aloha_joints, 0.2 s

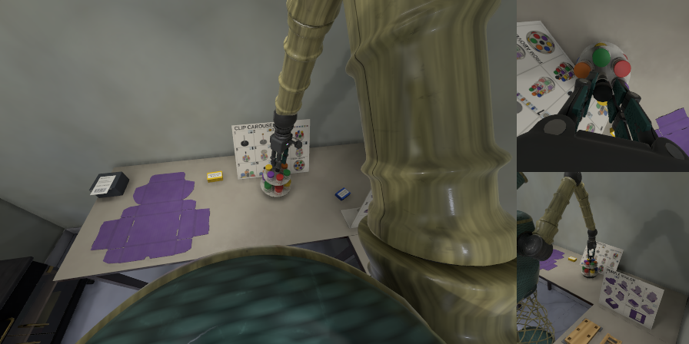R joints 141 -5 -2 117 13 -24 131, 654 -214 210, 0 0 -100, -61 79 0, 29. Torso joints 716. Base. Camera 126 -15 781, 64 -13 -76, -19 -98 0
[2.460, -0.079, -0.043, 2.045, 0.227, -0.425, 2.293, 0.26, 0.716, 0.000, 0.000, 0.000]

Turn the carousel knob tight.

[2.454, -0.155, -0.097, 2.044, 0.437, -0.458, 2.563, 0.19, 0.716, 0.000, 0.000, 0.000]
